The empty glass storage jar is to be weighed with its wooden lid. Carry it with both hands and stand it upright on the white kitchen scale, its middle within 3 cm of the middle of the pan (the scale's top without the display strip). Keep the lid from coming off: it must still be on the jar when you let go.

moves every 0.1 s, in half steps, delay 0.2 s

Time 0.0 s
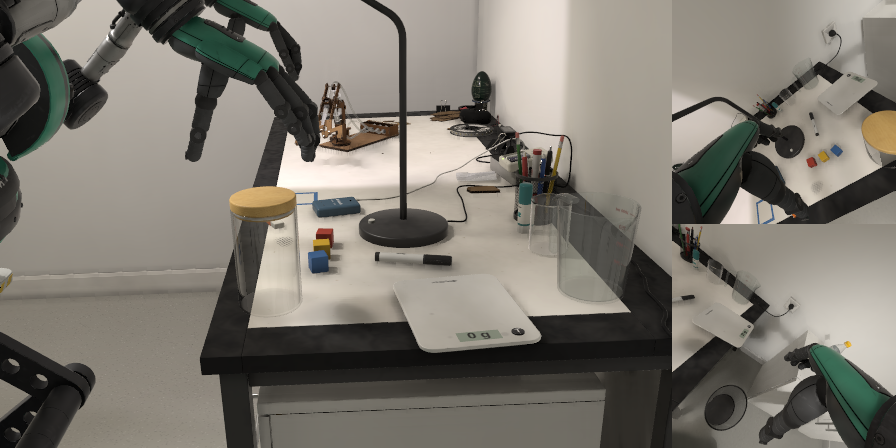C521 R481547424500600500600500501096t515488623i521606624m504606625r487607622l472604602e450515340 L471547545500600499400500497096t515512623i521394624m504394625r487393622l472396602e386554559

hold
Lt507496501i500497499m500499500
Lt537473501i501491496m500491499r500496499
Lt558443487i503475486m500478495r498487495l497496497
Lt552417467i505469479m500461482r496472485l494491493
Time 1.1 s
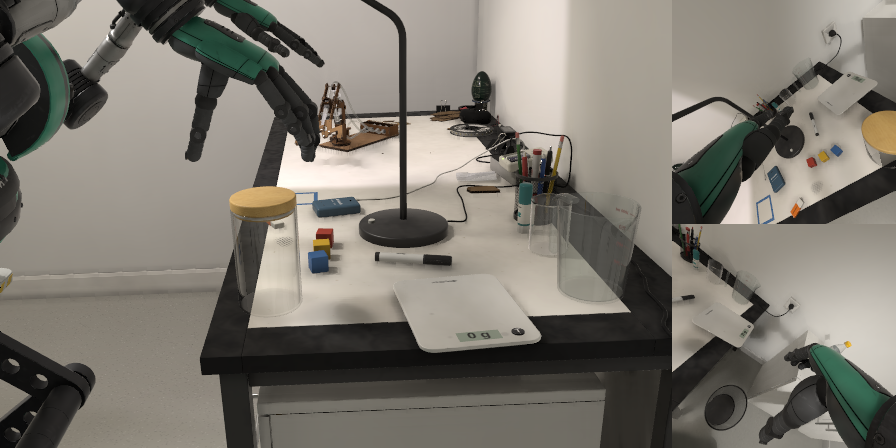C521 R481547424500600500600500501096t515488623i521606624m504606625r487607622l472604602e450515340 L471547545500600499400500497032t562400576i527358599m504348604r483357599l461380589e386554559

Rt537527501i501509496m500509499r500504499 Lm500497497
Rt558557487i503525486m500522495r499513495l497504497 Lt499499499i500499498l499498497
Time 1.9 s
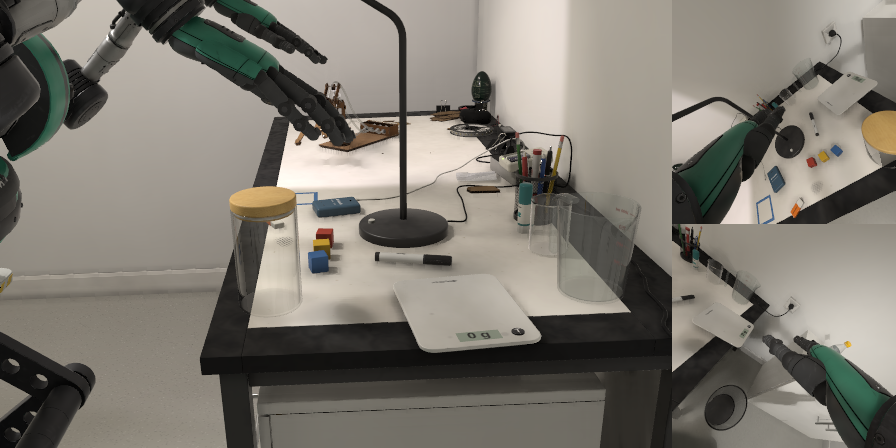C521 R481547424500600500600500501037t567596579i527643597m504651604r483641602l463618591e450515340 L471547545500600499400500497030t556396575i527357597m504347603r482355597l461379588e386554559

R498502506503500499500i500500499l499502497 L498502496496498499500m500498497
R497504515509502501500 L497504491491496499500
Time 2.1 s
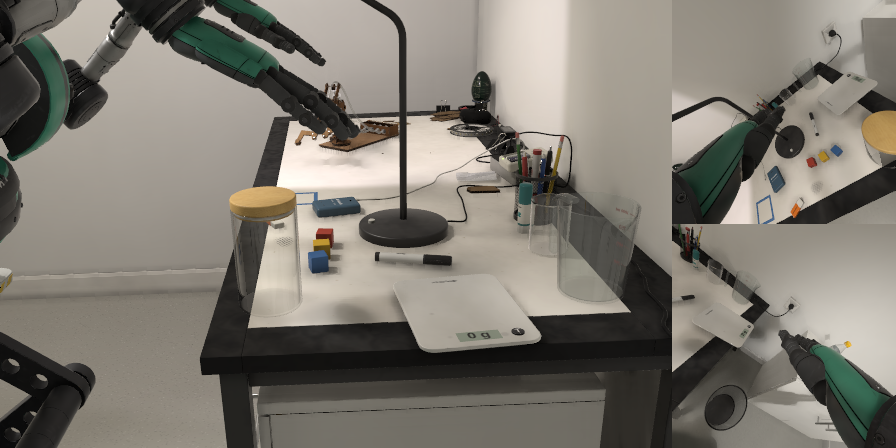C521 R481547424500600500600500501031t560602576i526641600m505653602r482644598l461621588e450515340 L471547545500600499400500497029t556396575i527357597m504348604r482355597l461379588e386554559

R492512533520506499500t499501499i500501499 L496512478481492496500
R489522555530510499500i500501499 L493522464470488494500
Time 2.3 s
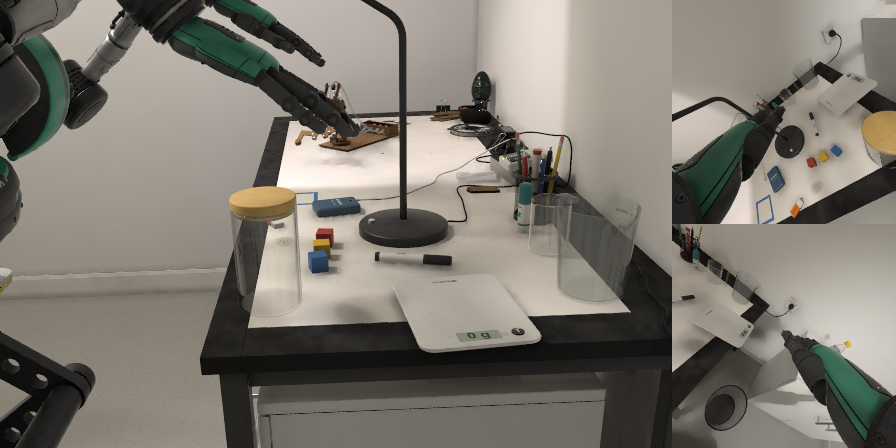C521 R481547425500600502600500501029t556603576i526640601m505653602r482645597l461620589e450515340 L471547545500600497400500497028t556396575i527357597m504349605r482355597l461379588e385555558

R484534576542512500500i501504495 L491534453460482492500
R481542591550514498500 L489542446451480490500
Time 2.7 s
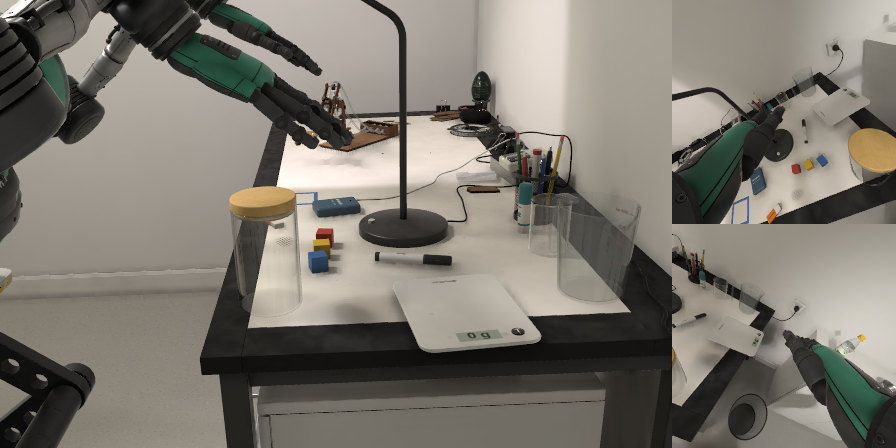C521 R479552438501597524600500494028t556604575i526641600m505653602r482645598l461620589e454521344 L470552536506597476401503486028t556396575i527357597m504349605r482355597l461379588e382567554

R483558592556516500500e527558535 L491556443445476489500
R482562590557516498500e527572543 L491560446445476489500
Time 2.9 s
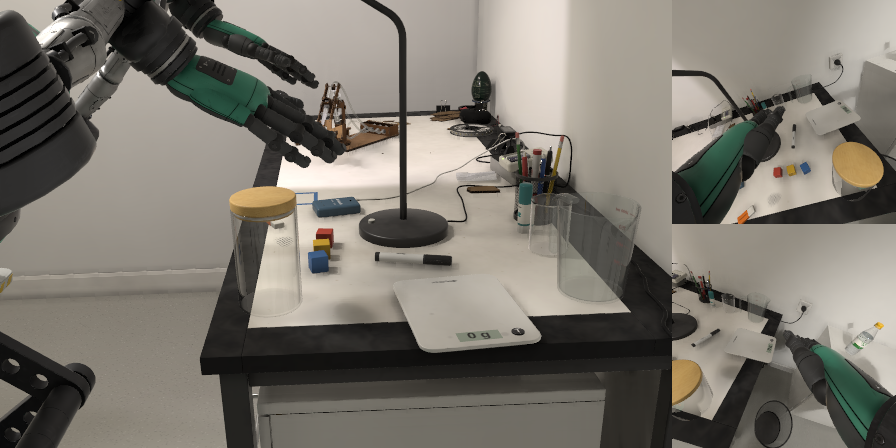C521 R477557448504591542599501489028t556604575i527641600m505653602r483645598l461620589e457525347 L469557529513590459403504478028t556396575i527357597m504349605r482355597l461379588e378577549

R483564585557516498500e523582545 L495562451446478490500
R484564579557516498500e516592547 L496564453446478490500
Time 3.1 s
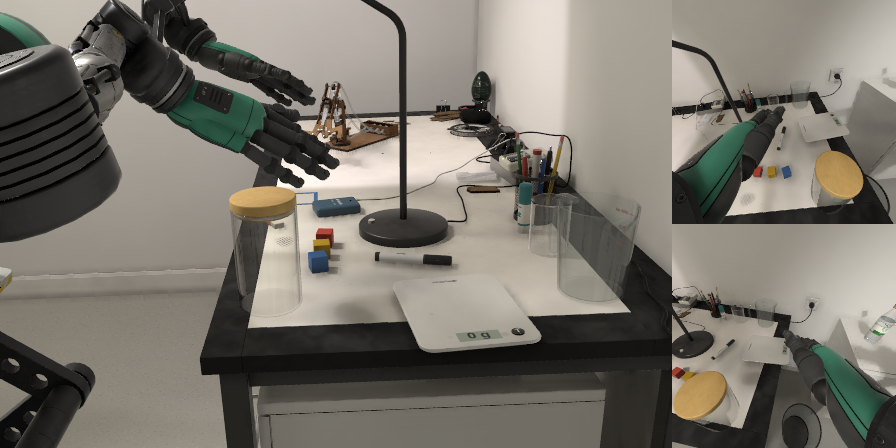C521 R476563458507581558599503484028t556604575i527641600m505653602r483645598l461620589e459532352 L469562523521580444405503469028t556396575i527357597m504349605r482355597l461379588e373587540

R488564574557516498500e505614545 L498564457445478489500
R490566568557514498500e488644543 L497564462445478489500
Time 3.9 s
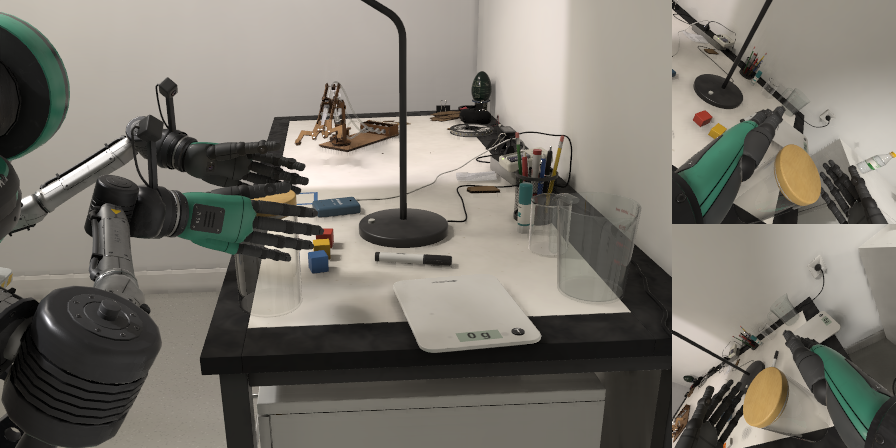C521 R473586485525519595594519471028t556604575i527641600m505653602r483645598l461620589e447584366 L469586508552518417418483445028t556396575i527357597m504349605r482355597l461379588e348598501

R499536504520506499500e404578509 L501534498481492496500e485490494
R500530500e438542506 L500528500e489492505
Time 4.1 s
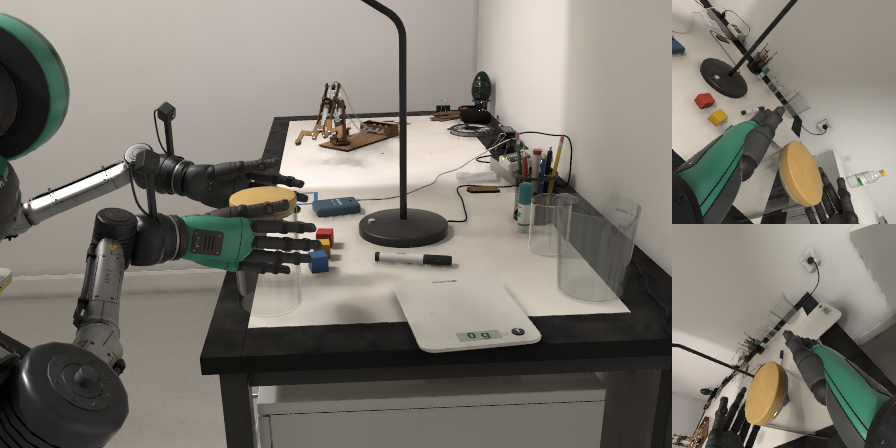C521 R473590487529506596593523470028t556604575i527641600m505653602r483645598l461620589e436596367 L470591507557506418421478443028t556396575i527357597m504349605r482355597l461379588e346597499

R501520498e472518502 L500518500e494494508
R503510499
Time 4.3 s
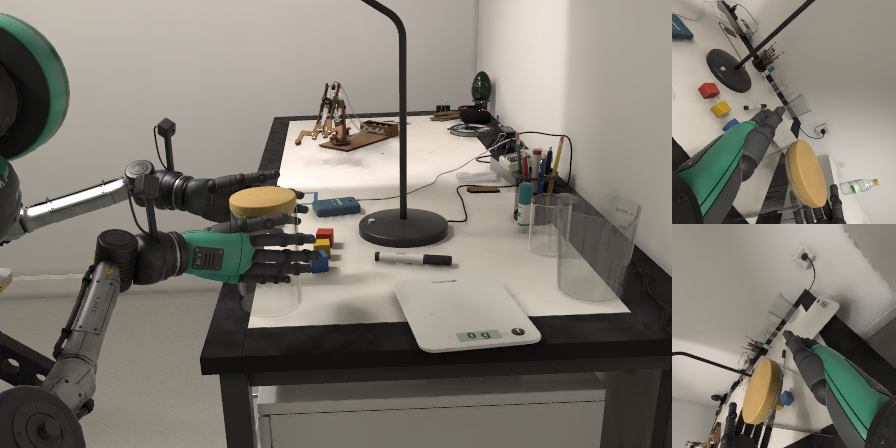C521 R473594488530500595592524471028t556604575i527641600m505653602r483645598l461620589e429601368 L470594507559500420422476442028t556396575i527357597m504349605r482355597l461379588e344596499

hold
hold
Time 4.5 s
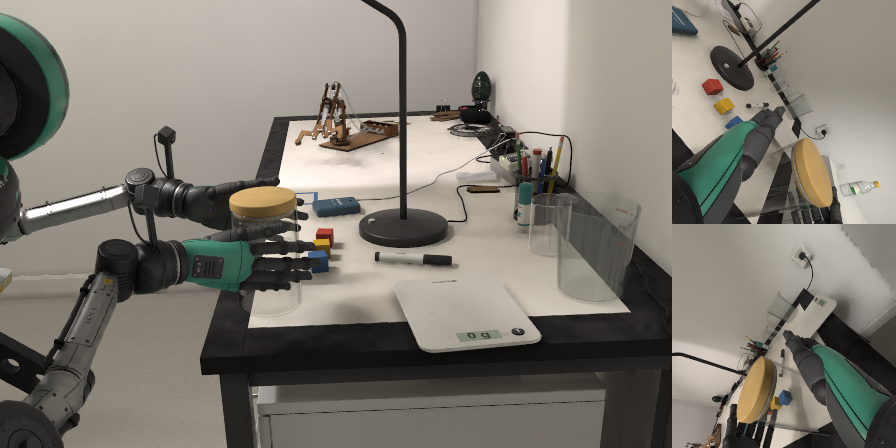C521 R473595487531500595592524470028t556604575i527641600m505653602r483645598l461620589e428601368 L470595507559500420422476442028t556396575i527357597m504349605r482355597l461379588e344595499

R502502501 L501502498
R504510515e490508515 L509512487e499496512
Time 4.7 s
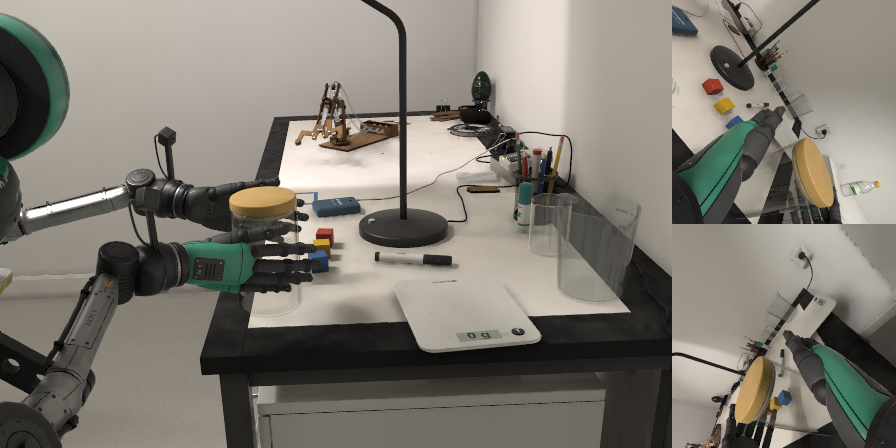C521 R473596487531500595592524470028t556604575i527641600m505653602r483645598l461620589e428601368 L470596507559500420422476442028t556396575i527357597m504349605r482355597l461379588e344595499

R508520527e481514531 L518522474e499492523
R507524536e478514539 L520526468e498490530
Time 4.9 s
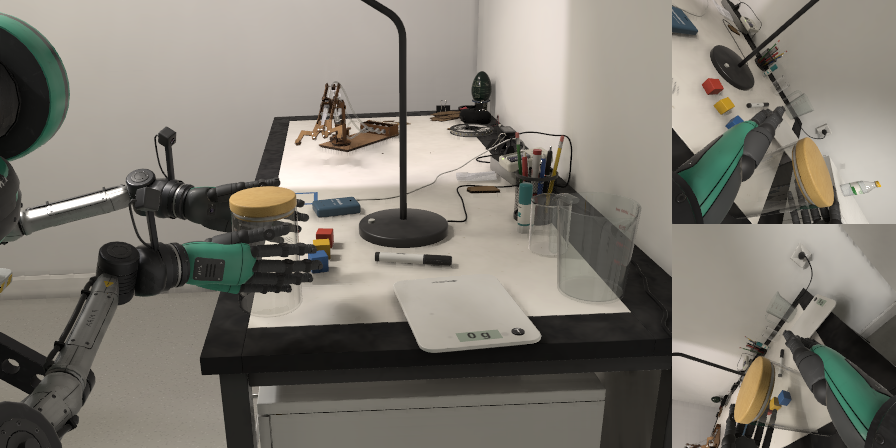C521 R474596488531500595592524470028t556604575i527641600m505653602r483645598l461620589e427602369 L471596506559500420422476442028t556396575i527357597m504349605r482355597l461379588e344595500

R507522536e480512540 L515522467e500490529
R502516536e476514539 L514516466e501494520
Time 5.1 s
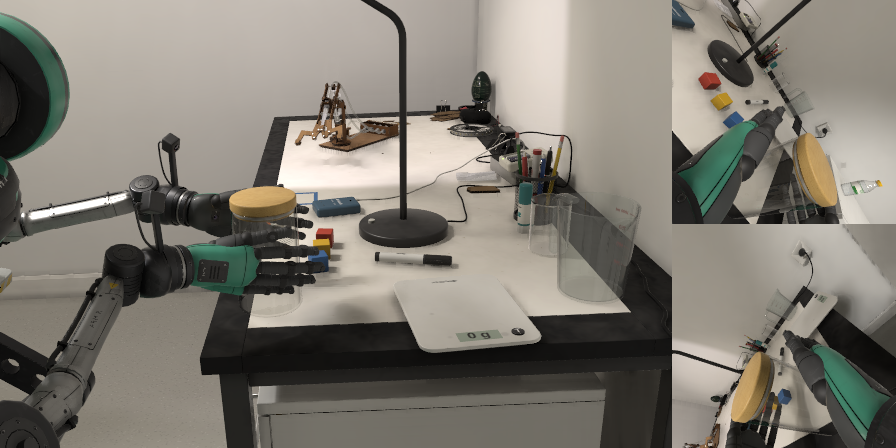C521 R474599492531500595592524470028t556604575i527641600m505653602r483645598l461620589e425603373 L473599503559500419422476442028t556396575i527357597m504349605r482355597l461379588e344594503

R502510533e470514540 L511510466
R498504530e471512536 L507504468
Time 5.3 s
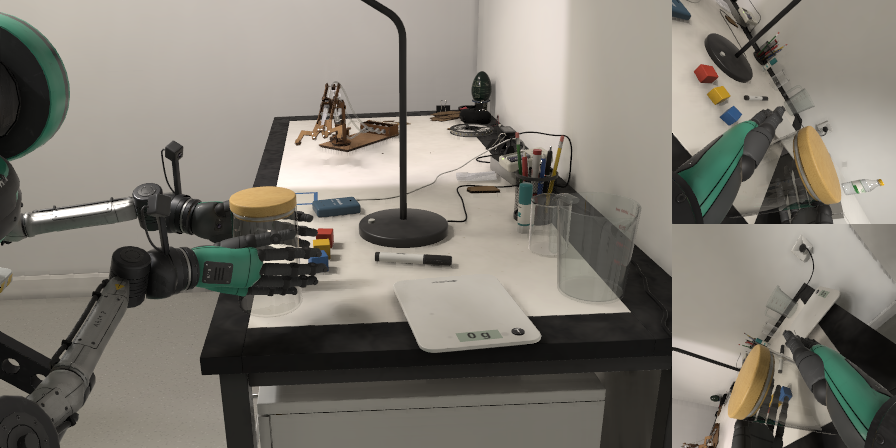C521 R475601496531500595592524470028t556604575i527641600m505653602r483645598l461620589e423604377 L474601499559501419422476442028t556396575i527357597m504349605r482355597l461379588e344594505

R496500527e476508532 L505500472
R493498524e481506528 L504500473
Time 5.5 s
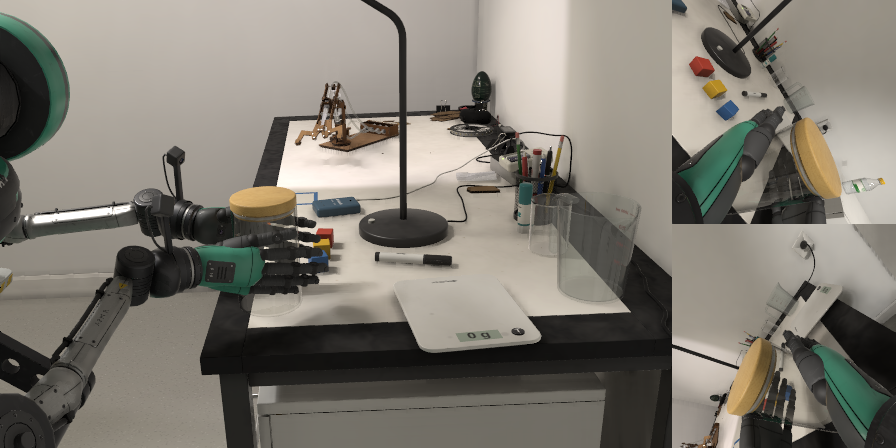C521 R475602499531501595592524470028t556604575i527641600m505653602r483645598l461621587e419606380 L475602497560501420422476442028t556396575i527357597m504349605r482355597l461378587e344594505

R493496527l498501499e481504528 L505498472l498500499
R493492524l498500499e480504525 L504496473l498501501
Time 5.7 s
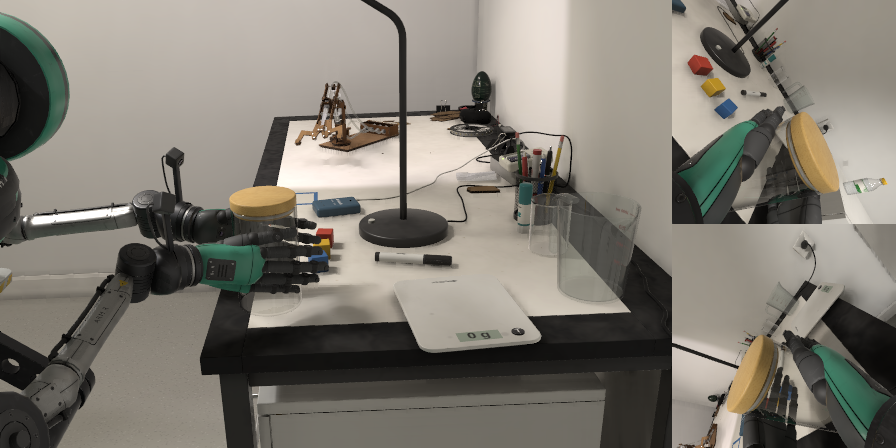C521 R475602500532502595592524468028t556604574i527641600m505653602r483645598l462624584e418606382 L475602496560502420423477441028t556396574i527357597m504349605r482355597l462376584e344594505

R492488522e484504520 L503492475l497501500
R491478520l497498501 L503482475l498502501
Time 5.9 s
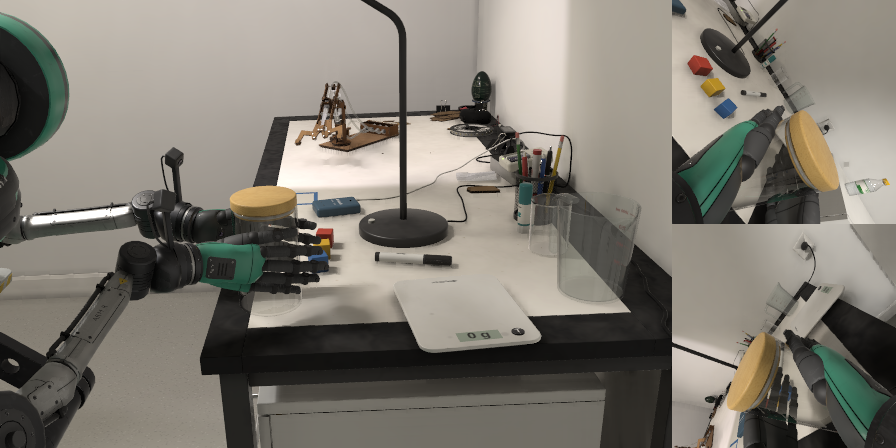C521 R475602500533503594592524468027t555605573i527641600m505653602r483645598l461626582e416607383 L475602495561503421423477440028t555395573i527357597m504349605r482355597l461375583e344593506

R490464522l497497502 L503470478l498503502
R490454522506496499500t501498503l497497502 L501460477
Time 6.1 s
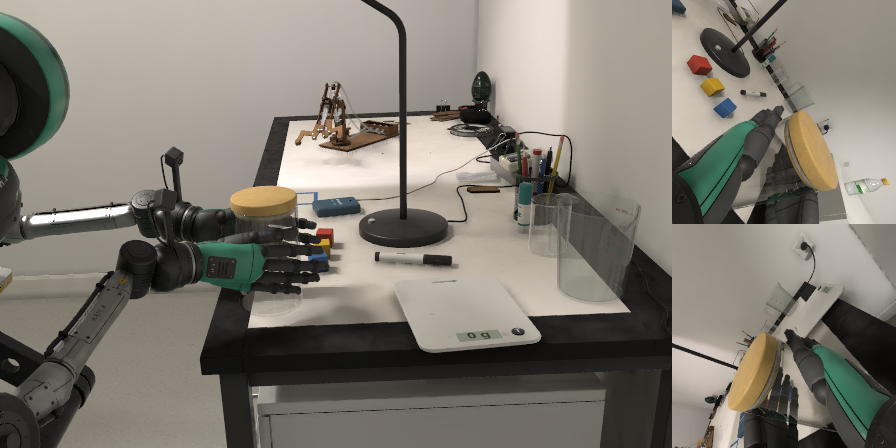C521 R475602500533503594592524468027t555605572i527641600m505653602r483645598l461626581e415607384 L475601495561502421423477441027t554395573i527357597m504349605r482355597l460374582e344593506

R490454522l498497503 L501458477l498504503
R491460520t502497504l498497502e516492516 L501464477t502502502l498504503
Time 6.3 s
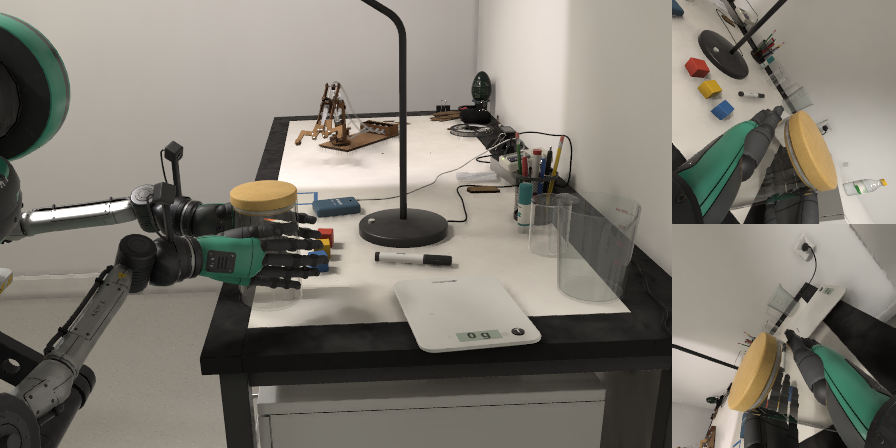C521 R475598500533503594592524468027t554606573i527641600m505653602r483645598l460626582e415607384 L475598495561503421423477441027t554395573i527357597m504349605r482355597l460374582e344593507

R491468520l499497502e523490513 L503472475l498504503
R491478520t502497504l499497502e518492512 L503482475l499503502
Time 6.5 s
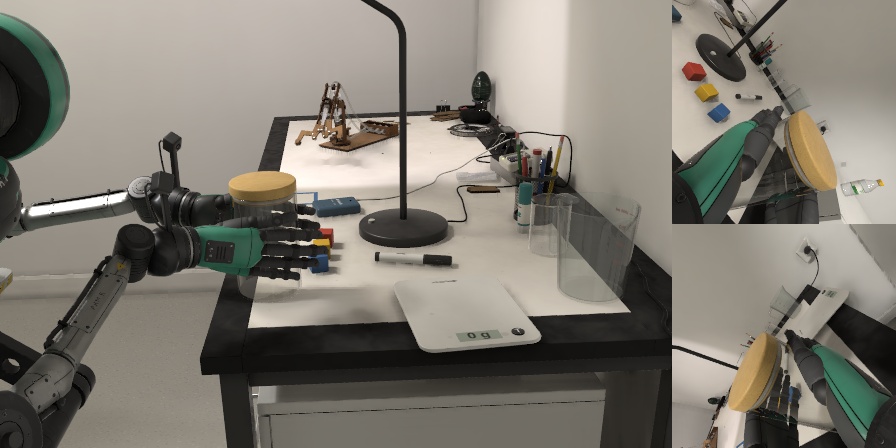C521 R475595500533503594592524467027t555605573i527641600m505653602r483645598l459625582e416607384 L475594495561503421423477440027t554395573i527357597m504349605r482355597l460374582e344592508

Rl499498501 Ll499503502
Rt503497503l499498501 Lt503503502l499503501
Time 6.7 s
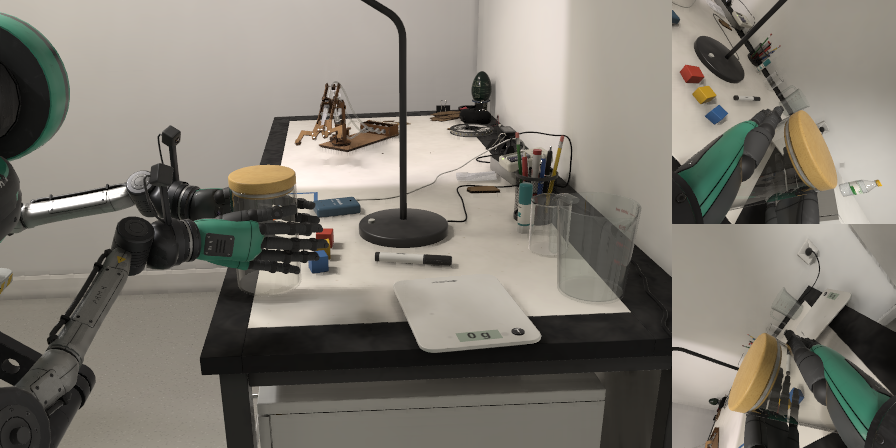C521 R476593500533502594591524467027t555605574i527641600m505653602r483645598l459625582e418606384 L475593495561502421423477440027t554395574i527357597m504349605r482355597l460375582e344592508

Rt503496504l499498500 Ll498502501
Rt503496504 L503496478t504503502l498501499
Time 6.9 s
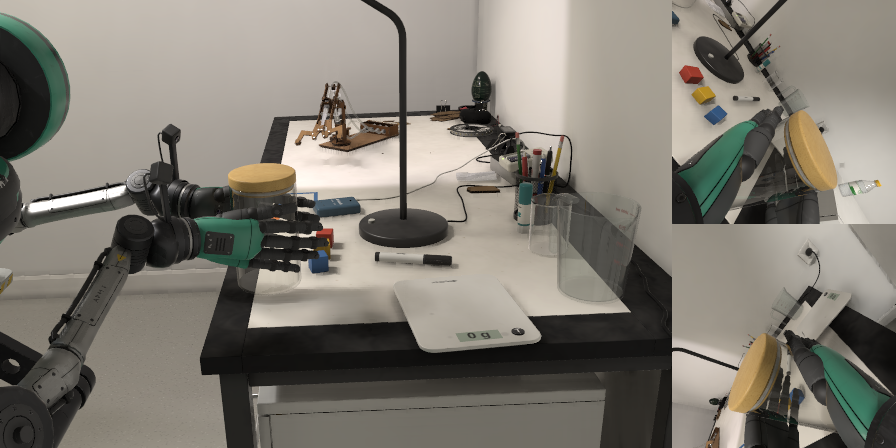C521 R475593500533502594591524467027t555605574i527641600m505653602r483645598l459625582e418606384 L475592495561502421423477441027t554395574i527357597m504349605r482355597l460374582e344592508

Rl499500498 Lt502502503l498500498
Rl501500500 Lt502503503l500501500
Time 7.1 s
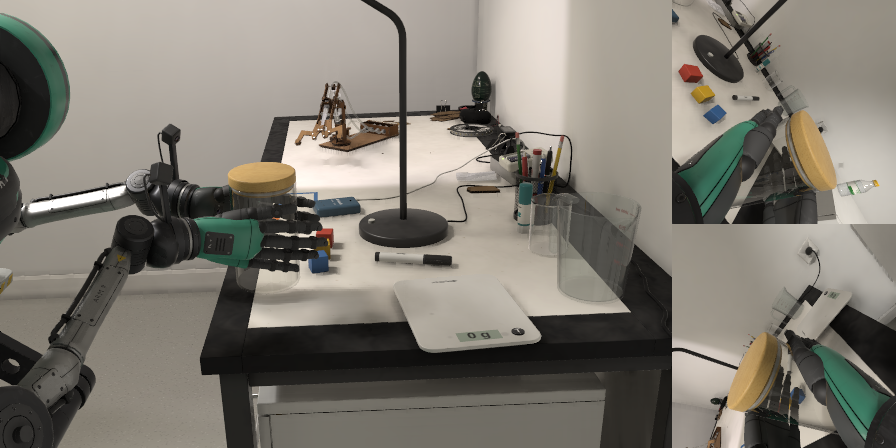C521 R475592500533501595592525468027t555605573i527641600m505653602r483645598l459623584e418606384 L475592495560501420423476441028t555396573i527357597m504349605r482355597l459376582e344593508

Rl502499502 Lt502503504l501502502
Rt501496505l502498504 Ll502501503
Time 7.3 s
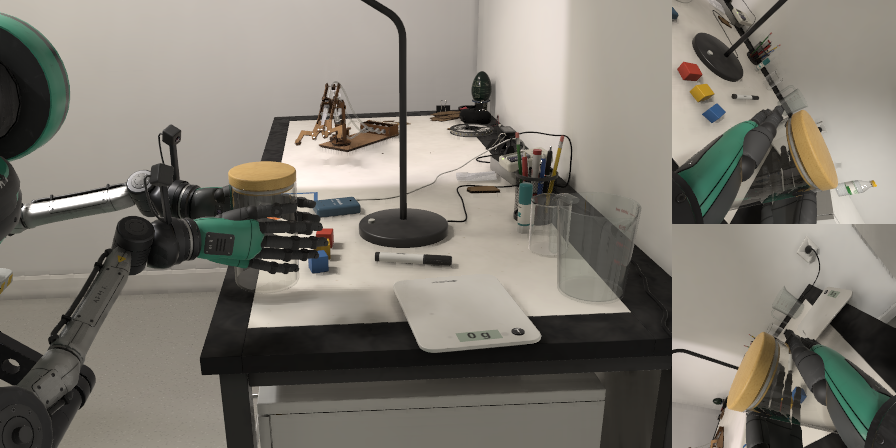C521 R475592500532500595592525469028t556604573i527641600m505653602r483645598l458624582e418606384 L476592495560499420423476442028t556396573i527357597m504349605r482355597l458376581e344593508

Rt501496506l501501499 Lt503503504
Rl500501500 Lt501503504l501501502
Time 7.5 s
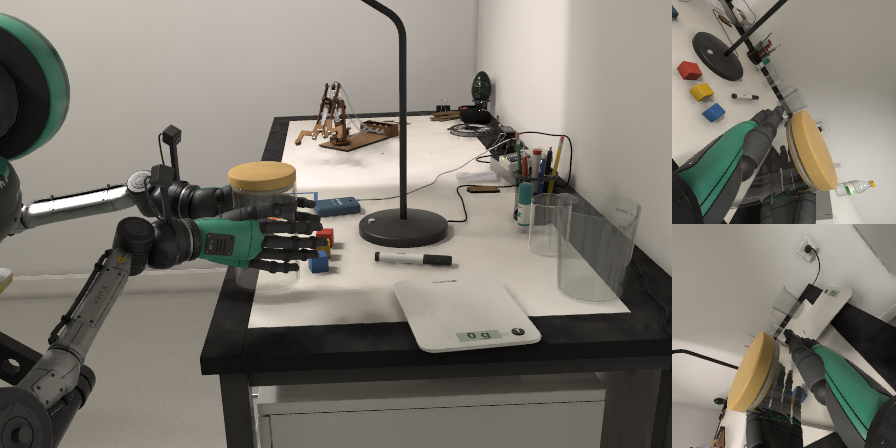C521 R475592500532499595592525469028t556604573i527641600m505653602r483645598l460623584e418606384 L476592495560499420423475442029t557396574i527357597m504349605r482355597l459377583e344593508

R496488517t503495506l500500501 L508494481t499502504l501501502
R507484515t500496506l500499502 L516490480l501501502
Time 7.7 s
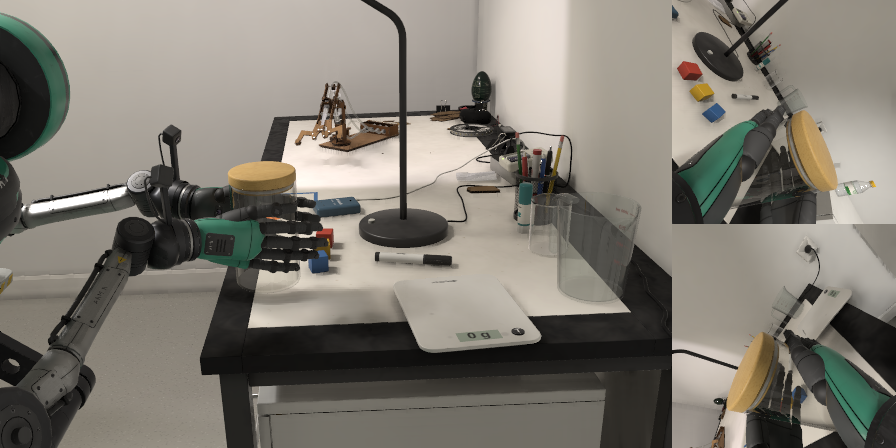C521 R476593500533500595592525469028t556604573i527641600m505653602r483645598l460625582e418606384 L476592495560499420423475442029t558397574i527357597m504349605r482355597l460376583e344593508

R525476510l501497504 L534484479t499502503l501501503
R544476503 L552482477502502501500t499501503
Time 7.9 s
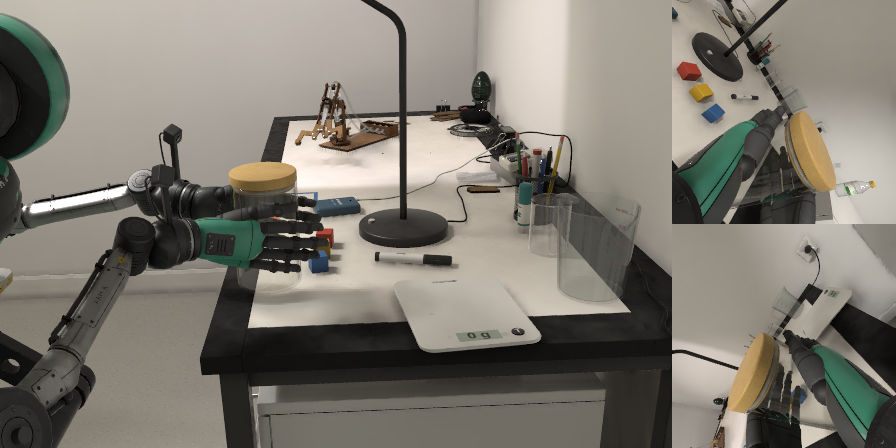C521 R477592500532500595592525469029t556603575i527641600m505653602r483645598l460626582e418606384 L477591495560500420423476442029t557397575i527357597m504349605r482355597l460376583e345594508

R566476499t500497504l501497504e545478502 L576482475t499501503l500503504
R583480499l500496505e555472501 L593482471l500502503
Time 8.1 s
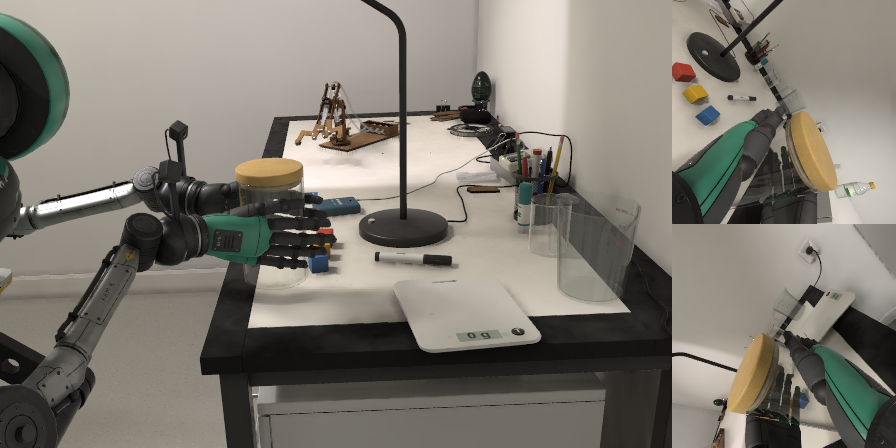C521 R481590499532500595592525469029t556603576i527641600m505653602r483645598l460625583e421605384 L481589494560500420422476442029t556397575i527357597m504349605r482355597l461375583e350597509

R594482497t500498503e557468503 L602486468502500501500l500502503
R597486496e554466503 L605492468
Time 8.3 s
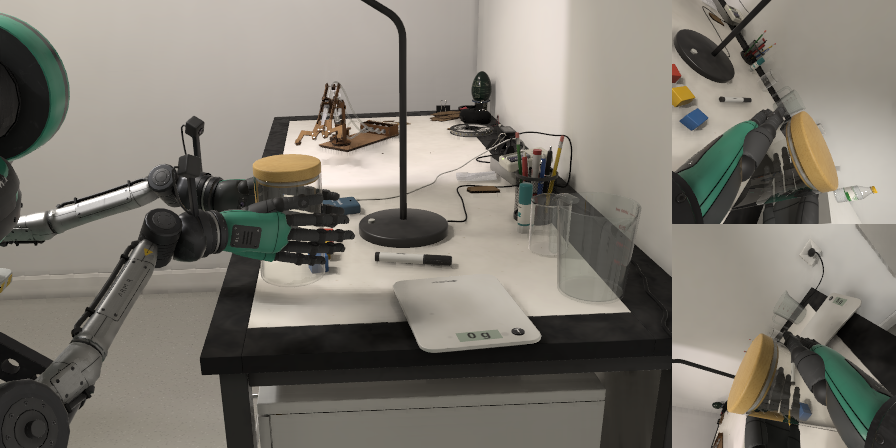C521 R490588497532500595592525469029t555603576i527641600m505653602r483645598l460624584e426603383 L490588493560500420422476442029t557397576i527357597m504349605r482355597l460376584e360602509

R597490496t502498503e550464505 L606494466
R595492495e548462508 L606496466t501501501l501503504
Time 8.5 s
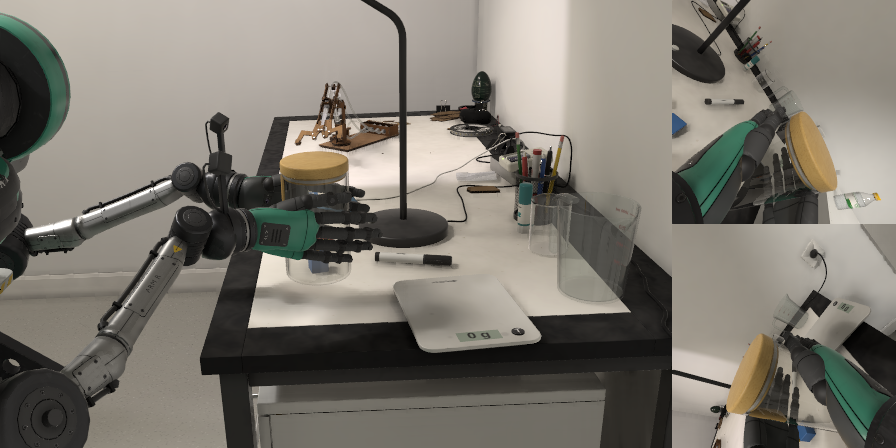C521 R501588495532500595592525469030t555603576i527641600m505653602r483645598l460623585e431600382 L501587491560500420423476441029t556397576i527357597m504349605r482355597l459375583e371607508

R597496496498496499500t501499502e545462512 L606500466
R597500496t499499501 L606504466t501501500
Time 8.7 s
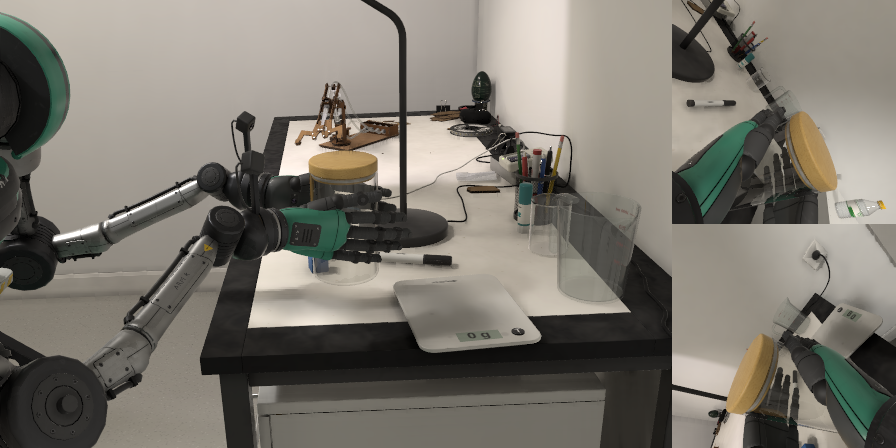C521 R511588493532500595592525469030t557602576i527641600m505653602r483645598l460623585e435596382 L511587489560501420422476442029t556397576i527357597m504349605r482355597l459375583e382609507

R594506497t500500501l501498502 L606508466t501501500l502504504e601496487
R590510496t499500501e543452522 L600510467t500501500e593488496
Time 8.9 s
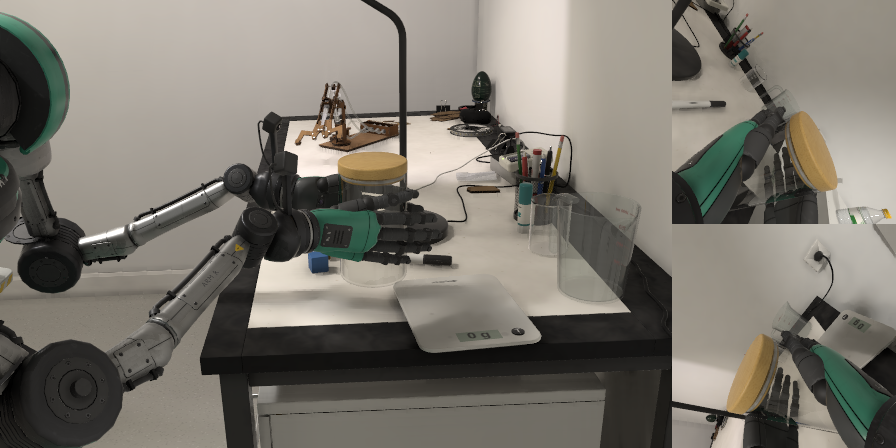C521 R521588492531501595592524469030t557602576i527641600m505653602r483645598l459623585e440593383 L521588487560501420422476442029t556397575i527357597m504349605r482355597l459375583e393609506

R579514498t500499502l501498502e546448522 L588514471500498500500t501501501e579486494
R568516500t498499503e539450524 L574518473t501501501l500503503
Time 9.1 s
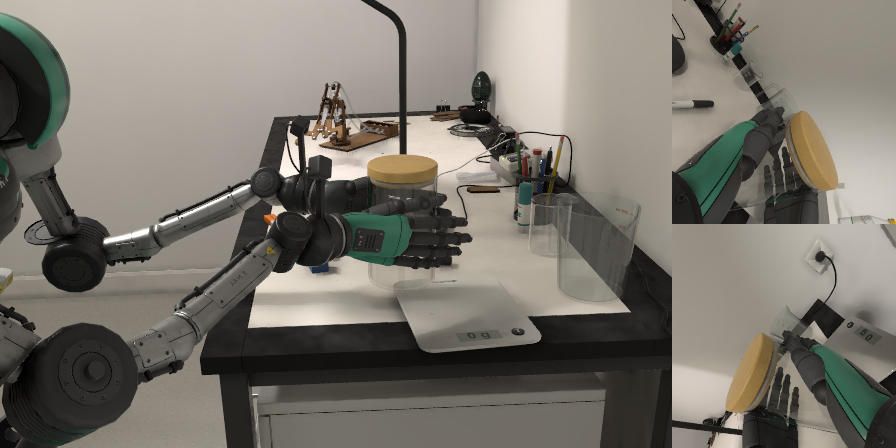C521 R531590490531500595592525470029t557603574i527641600m505653602r483645598l460622586e443589385 L532589485560501420422476442028t554396574i527357597m504349605r482355597l461377585e402608506

R551518504t498499503e524464529 L557520476l500504504
R535516505l501500500e509478533 L542520481t501501501
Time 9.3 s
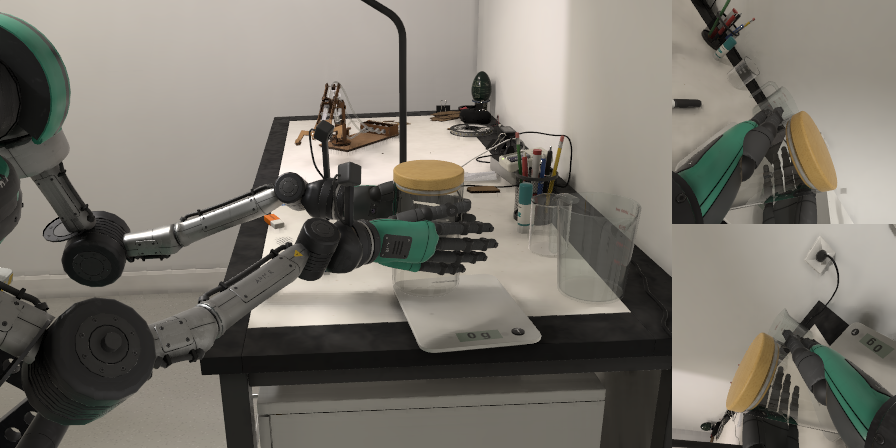C521 R539592489531500595592524470029t557603574i527641600m505653602r483645598l460621587e447584387 L539592483560500420423476441028t554396574i527357597m504349605r482355597l461378585e408606506

R516514509 L526516484l500504504
R505508511 L515510486
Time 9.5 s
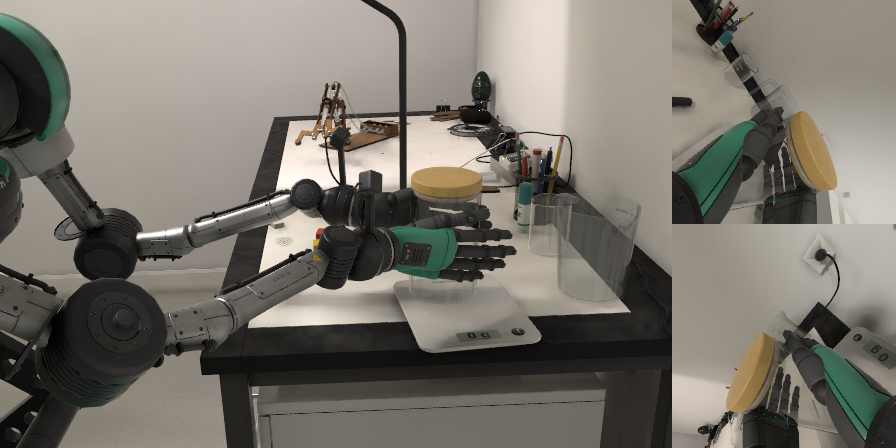C521 R544594488531500595592524470029t556603575i527641600m505653602r483645598l460621587e448582389 L544594483561501420423476441028t553396574i527357597m504349605r482355597l461379587e412605506

hold
Lt502501501l501502502
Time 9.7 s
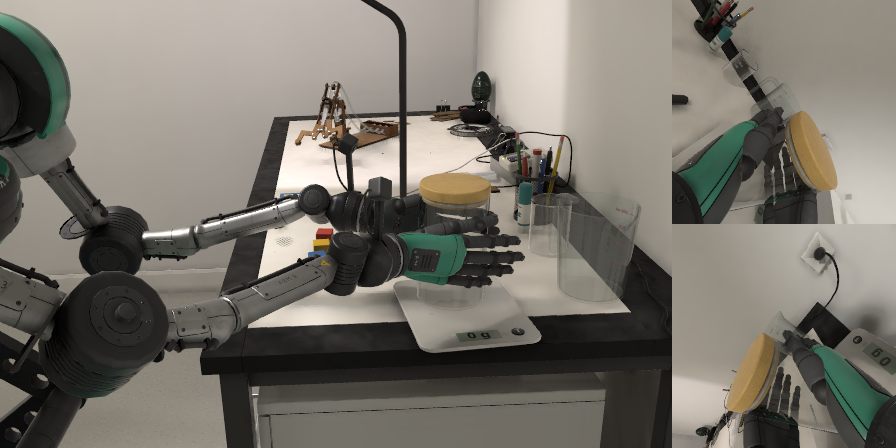C521 R545596487531500595592525470029t556603575i527641600m505653602r483645598l461622586e448582391 L545596482561501421423476441028t553396574i527357597m504349605r482355597l460380587e413605506

Rt498500502l499500500 Ll501501502
Ll501501501
